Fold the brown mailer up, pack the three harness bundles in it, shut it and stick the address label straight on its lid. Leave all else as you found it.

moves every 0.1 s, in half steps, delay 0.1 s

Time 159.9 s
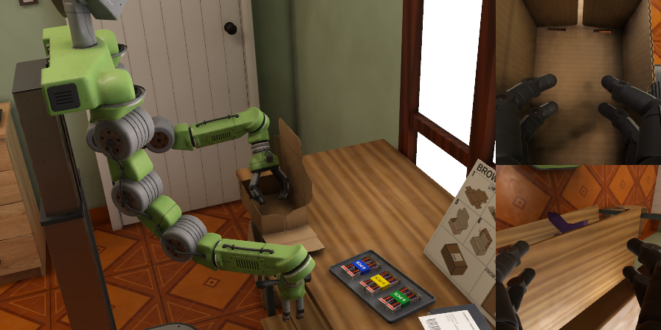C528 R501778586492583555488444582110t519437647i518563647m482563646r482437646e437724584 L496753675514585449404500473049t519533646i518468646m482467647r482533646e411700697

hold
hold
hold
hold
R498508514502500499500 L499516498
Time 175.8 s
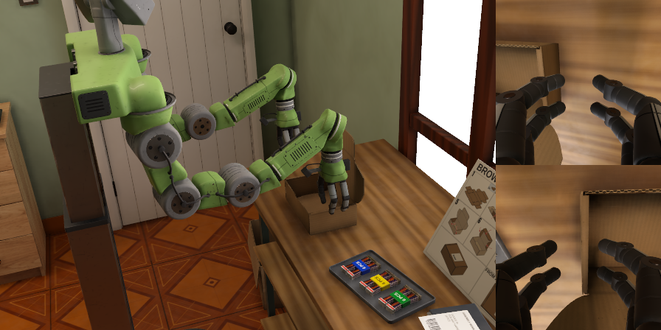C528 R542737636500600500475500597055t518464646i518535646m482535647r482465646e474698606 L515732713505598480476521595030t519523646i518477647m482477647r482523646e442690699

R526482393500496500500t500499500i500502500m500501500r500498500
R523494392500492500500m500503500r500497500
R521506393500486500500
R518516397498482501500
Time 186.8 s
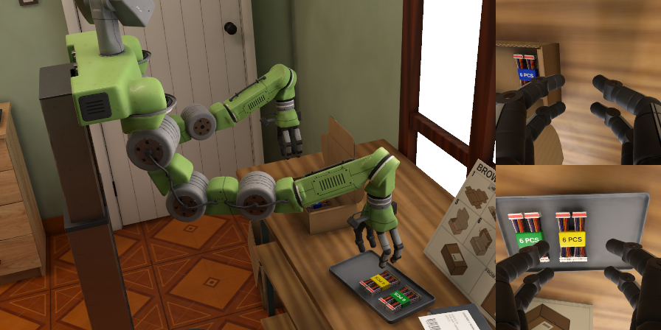C528 R561739573499600500453499588063t518460646i518539646m482540646r482461646e486693581 L515732713505598480476521595030t519523646i518477647m482477647r482523646e442691699

hold
hold
hold
hold
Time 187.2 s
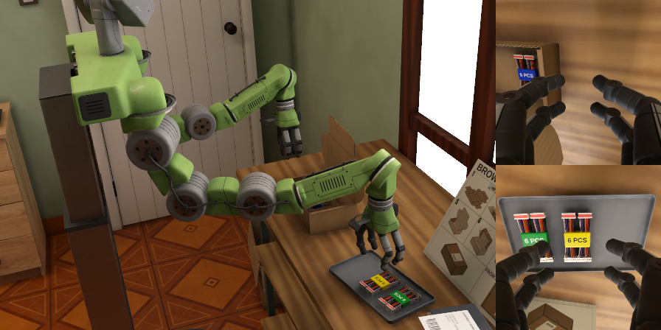C528 R561739573500600500453500588063t518460646i518539646m482540646r482461646e486693581 L515732713505598480476521595030t519523646i518477647m482477647r482523646e442691699

R499498503
hold
hold
hold
R497524499t500502500i500497500m500497500r500503500
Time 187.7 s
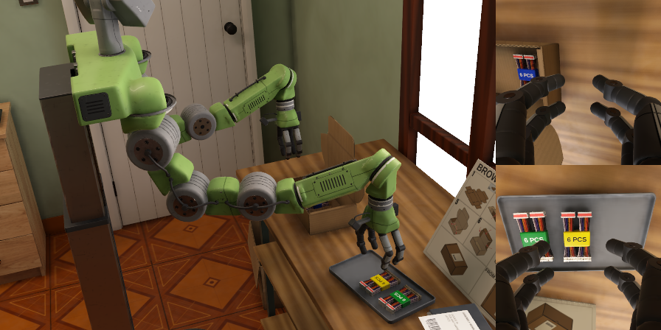C528 R561739573500600500453500588063t518460646i518539646m482540646r482461646e486693581 L515732713505598480476521595030t519523646i518477647m482477647r482523646e442691699

R497550499t500506499i500491499m500491499r500509499
R499560498t500502500i500497500m500497500r500503500
R498556496t500499501i500502501m500501501r500498501
R498548496m500504501r500495501
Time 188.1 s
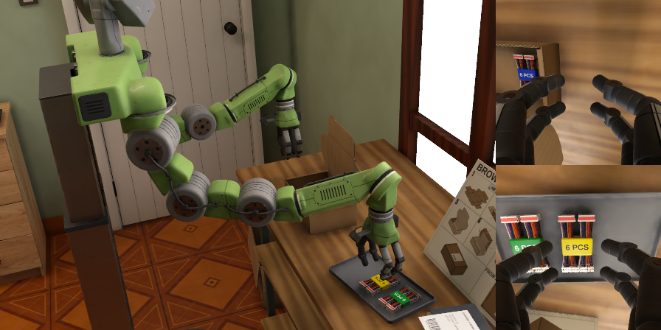C528 R561751573500600500453499588056t518463646i518535646m482535646r482465646e485699581 L515732713505598480476521595030t519523646i518477647m482477647r482523646e442691699

R497538499
R498532501
R498530501
R498518501
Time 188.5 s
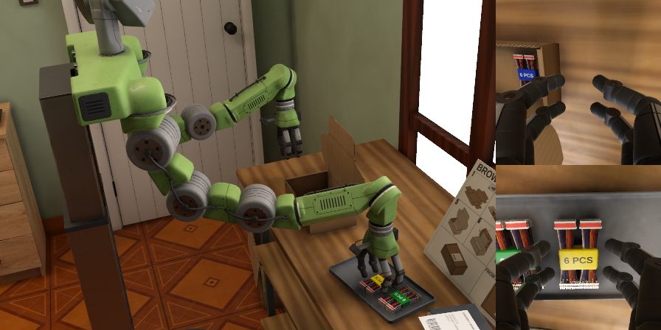C528 R561759573500600500453500588061t518461647i518538647m482538647r482462647e485702581 L515732713505598480476521595030t519523646i518477647m482477647r482523646e442691699

hold
hold
Rt500503500i500497500m500497500r500503500
Rt500509500i500491500m500491500r500509500
Rt500512500i500488500m500488500r500512500
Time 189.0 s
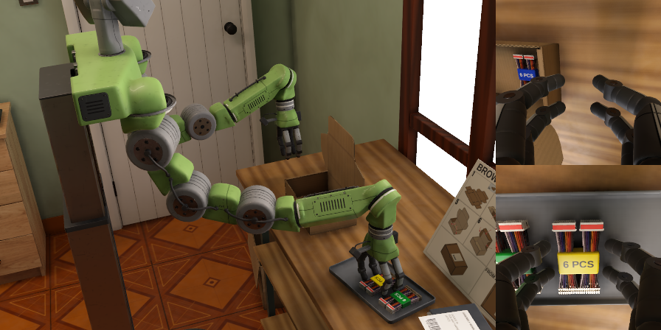C528 R561760573500600500453500588056t518464647i518536647m482535647r482464647e485703581 L515732713505598480476521595030t519523646i518477647m482477647r482523646e442691699

Rt500503499i500496499m500496499r500504499
Rt500506498i500490498m500490498r500510498
Rt500511496i500482495m500482495r500517495
Rt500515496i500479494m500479494r500521494
hold
Rt500513497i500480495r500520495
hold
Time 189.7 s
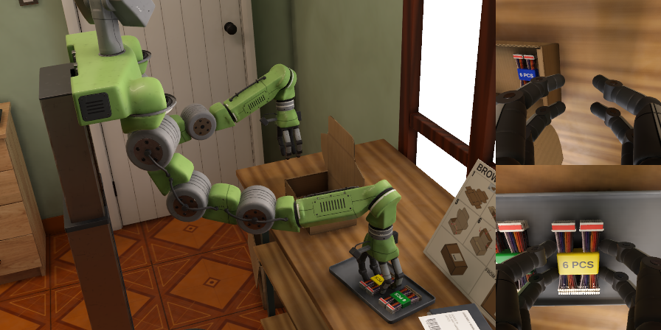C528 R561760573500600500453500588048t518468646i518532646m482532646r482468646e485703581 L515732713505598480476521595030t519523646i518477647m482477647r482523646e442691699

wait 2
R498474501
R496448502e507486501 Le503498501
R495422504e507476501
R492410510500502500500
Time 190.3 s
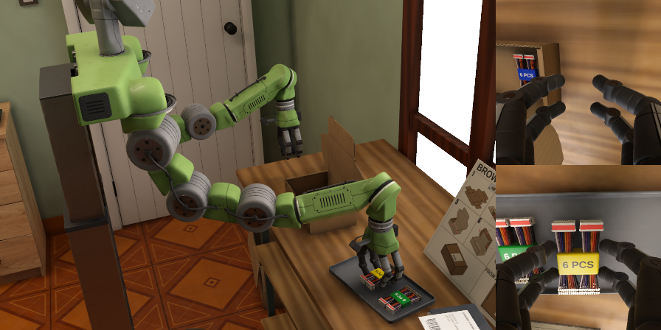C528 R561751573500600500453500588048t518468646i518532646m482532646r482468646e485700581 L515732713505598480476521595030t519523646i518477647m482477647r482523646e442690699

R486416535500506500500
R475438565499508503500
R467460586499512503500
R463478596500514500500
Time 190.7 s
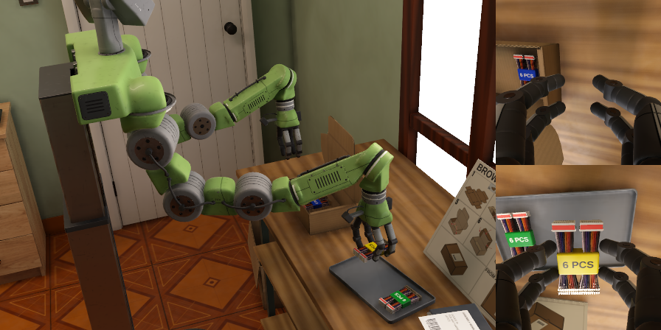C528 R557737585500600500458500591048t518468646i518532646m482532646r482468646e482694587 L515732713505598480476521595030t519523646i518477647m482477647r482523646e442690699

R460488600500514500500
R460490598501514502500
R461490597501514502500
R462490599503514501500
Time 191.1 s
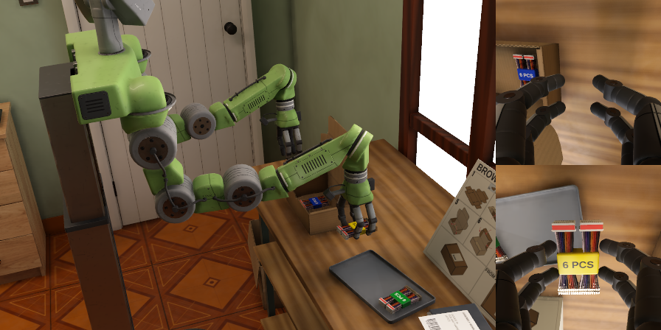C528 R549734606501600499468501595048t518468646i518532646m482532646r482468646e475693595 L515732713505598480476521595030t519523646i518477647m482477647r482523646e442690699

R465492600503512501500
R467492599501508502500e490492540
R471494599501504502500e495494542
R474496600502502499500e500494542
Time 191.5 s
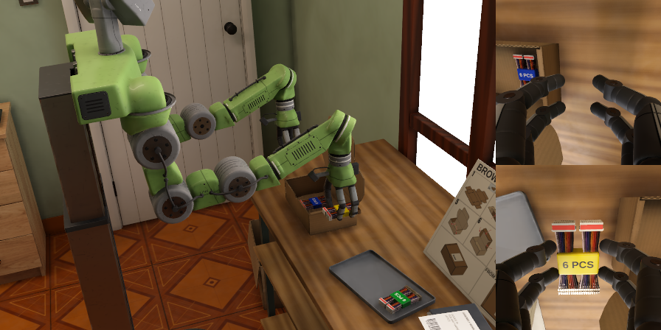C528 R543733627500600499474501597048t518468646i518532646m482532646r482468646e472691603 L515732713505598480476521595030t519523646i518477647m482477647r482523646e442690699

R476498599502502499500
R476500599
R478502600
R478510594
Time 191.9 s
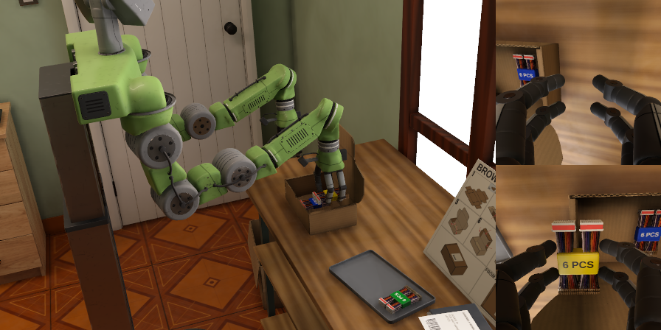C528 R538733649500600499475501597048t518468646i518532646m482532646r482468646e472689613 L515732713505598480476521595030t519523646i518477647m482477647r482523646e442690699

R484534569
R490560540
R496576515
R498580501
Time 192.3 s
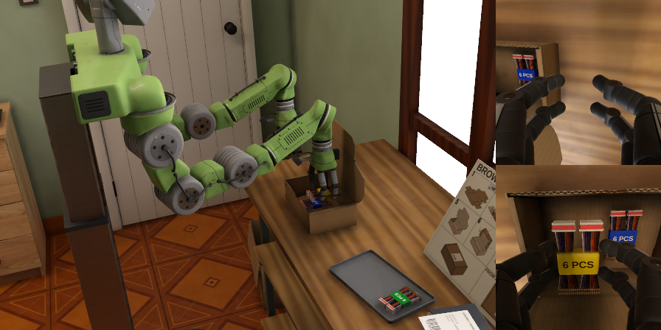C528 R536745660500600499475500597048t518468646i518532646m482532646r482468646e472693618 L515732713505598480476521595030t519523646i518477647m482477647r482523646e442690699

R498568496
R498552496
R498540496
R497532497
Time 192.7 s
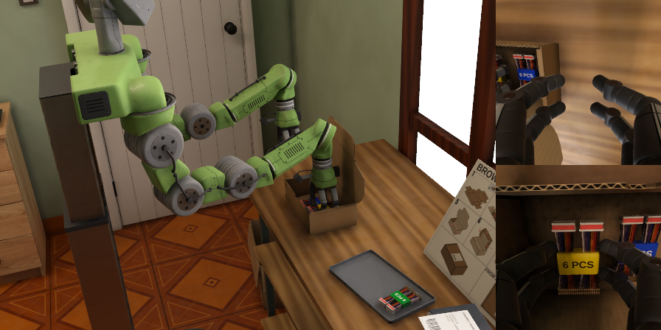C528 R536757660500600500475500597048t518468646i518532646m482532646r482468646e471699617 L515732713505598480476521595030t519523646i518477647m482477647r482523646e442690699

R499516498
R499504498t500510498i500485497m500485497r500515497
Rt500503499i500495499m500495499r500505499
Rt500499500i500501500m500501500r500499500
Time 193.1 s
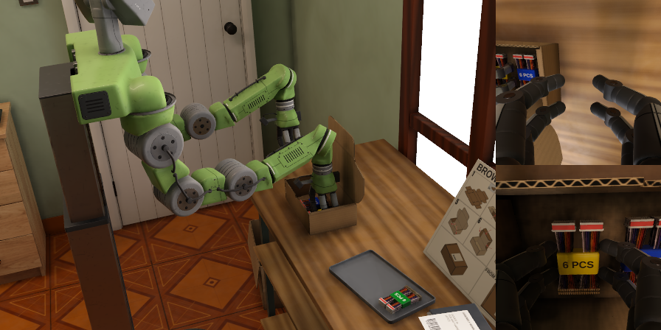C528 R536760660500600500475500597049t518467646i518532646m482532646r482467646e471701617 L515732713505598480476521595030t519523646i518477647m482477647r482523646e442690699

R497498499t500499500i500501500m500501500r500499500
Rt500498500i500502500m500502500r500499500
Rt500498500i500502500m500502500r500498500
Rt500495500i500505500m500505500r500496500
Rt500496500i500504500r500496500
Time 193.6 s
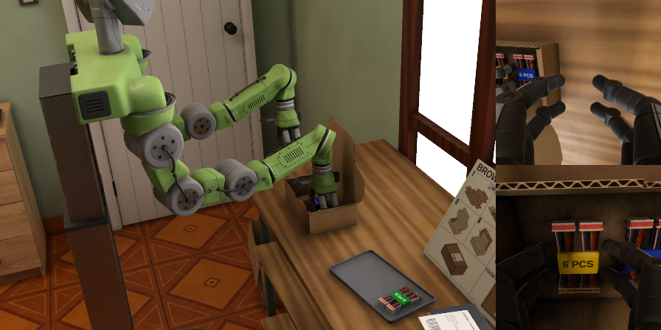C528 R536760660500600500475500597055t518464646i518535646m482535646r482465646e471701617 L515732713505598480476521595030t519523646i518477647m482477647r482523646e442690699

hold
hold
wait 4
R498498496
hold
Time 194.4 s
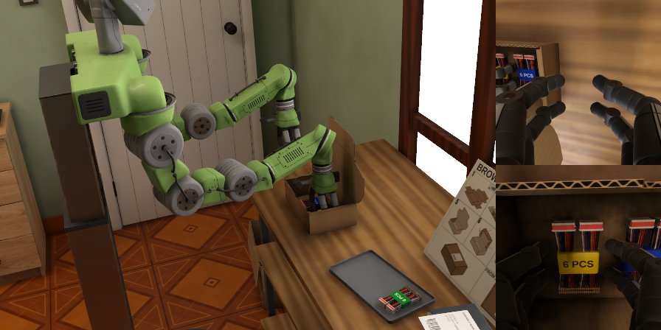C528 R536760660500600500475500597061t518462646i518538646m482538646r482462646e471701617 L515732713505598480476521595030t519523646i518477647m482477647r482523646e442690699

hold
hold
R499472498
R499442498
R499414498e509468505
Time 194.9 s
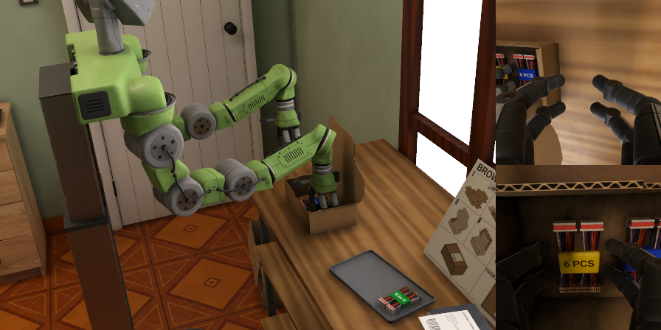C528 R536756660500600500475500597061t518462646i518538646m482538646r482462646e471698617 L515732713505598480476521595030t519523646i518477647m482477647r482523646e442690699

R498404492t500499500i500501500m500501500r500499500
R506414464
R512438431
R518466406i500501500
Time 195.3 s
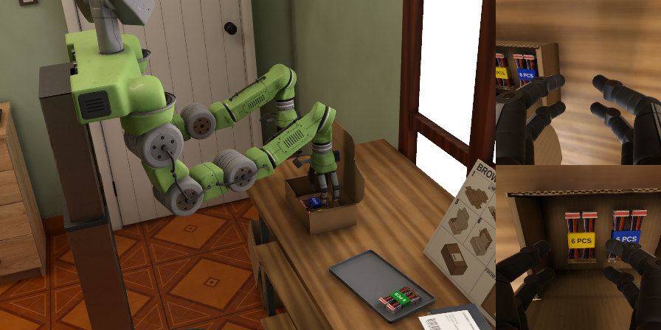C528 R537738655501600500475500597062t518461646i518539646m482539646r482461646e471691614 L515732713505598480476521595030t519523646i518477647m482477647r482523646e442690699

R521486393
R521498389
R524500390
R525502392498498501500
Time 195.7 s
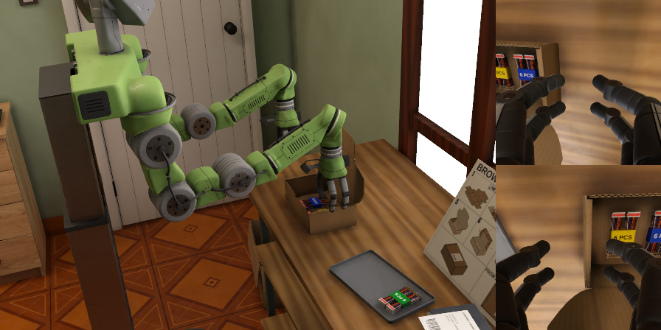C528 R541735632500600501475499597063t518461646i518539646m482539646r482461646e471692604 L515732713505598480476521595030t519523646i518477647m482477647r482523646e442690699

R529500392498494501500
R534502394498490501500
R538504396499490498500
R539506398499488498500
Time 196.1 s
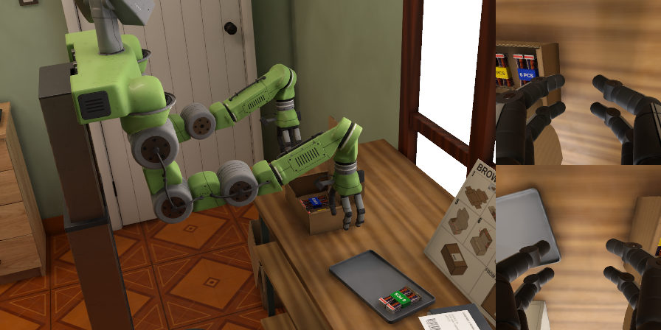C528 R548736609500600500470499595063t518461646i518539646m482539646r482461646e476693595 L515732713505598480476521595030t519523646i518477647m482477647r482523646e442690699

R541504397499488498500
R541502397497488499500
R541504397497486499500
R541504399499486498500
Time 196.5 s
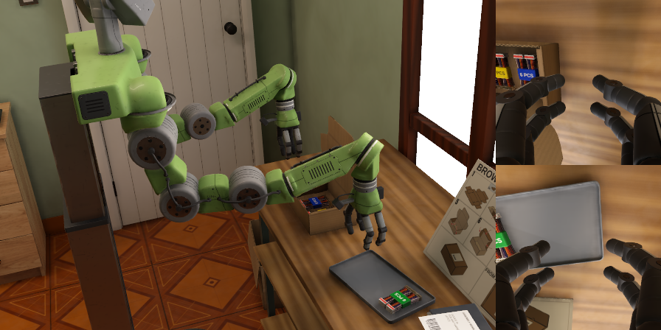C528 R557737587500600500461500592063t518461646i518539646m482539646r482461646e484692586 L515732713505598480476521595030t519523646i518477647m482477647r482523646e442690699

R541504399499488498500
R540504400499488498500
R536502406499488498500
R529502425499490498500
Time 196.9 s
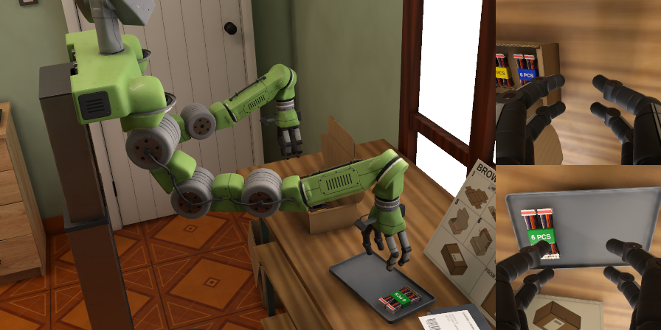C528 R566739565499600501453499588063t518461646i518539646m482539646r482461646e493688576 L515732713505598480476521595030t519523646i518477647m482477647r482523646e442690699

R519500447499492498500
R510498473
hold
hold
